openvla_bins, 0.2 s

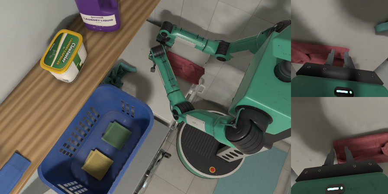R 131 -333 1579, 3 36 93, 85 48 -21, 32. L 83 -218 1510, 6 18 98, -86 -49 14, 31. Base. Camera 1403, -2 -36 -93

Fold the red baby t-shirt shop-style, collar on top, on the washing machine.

128 128 129 128 128 128 75 127 118 136 126 130 125 72 128 128 128
